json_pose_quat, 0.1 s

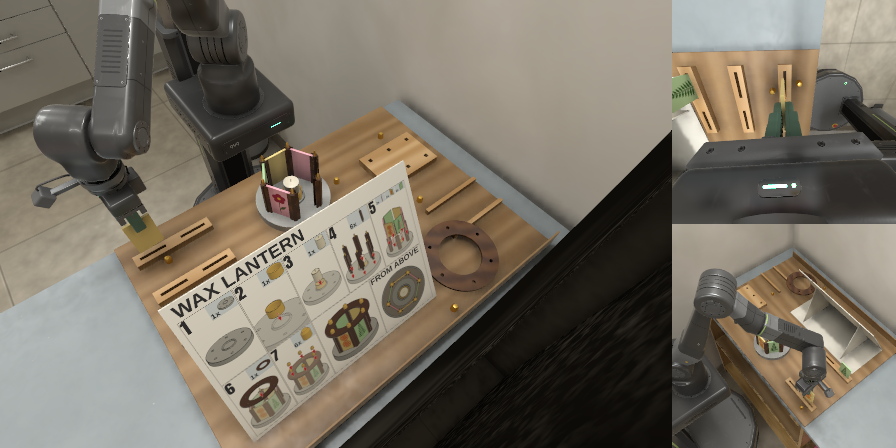R 384 -368 132, 0 0 -100, -100 -7 0, 4. Base. Camera 944 -339 760, -44 35 -83, 61 79 1
{"arm": {"position": [0.384, -0.368, 0.132], "rotation": [0.001, 0.731, -0.682, 0.000], "gripper": 0.004}, "base": [0.000, 0.000, 0.000]}

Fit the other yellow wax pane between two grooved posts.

{"arm": {"position": [0.394, -0.338, 0.169], "rotation": [0.001, 0.827, -0.563, 0.000], "gripper": 0.000}}
